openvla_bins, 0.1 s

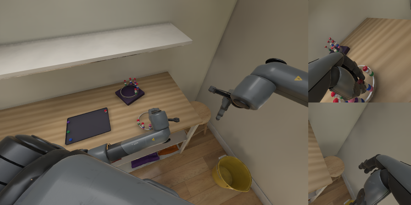R 306 25 526, 0 63 78, 61 -62 50, 96, tips 17 -13 122, 29 106 123, 6 107 125, -18 107 121. L 14 111 724, -1 62 78, 21 77 -61, 7, tips 17 -36 123, 25 -60 124, 6 -58 124, -13 -40 63. Camera 1500, 0 -63 -78

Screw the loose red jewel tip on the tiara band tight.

128 128 128 128 128 128 255 128 128 128 128 128 128 128 128 128 128 128 128 128 128 128 129 154 161 0 128 127 127 128 128 128 128 130 128 128 128 128
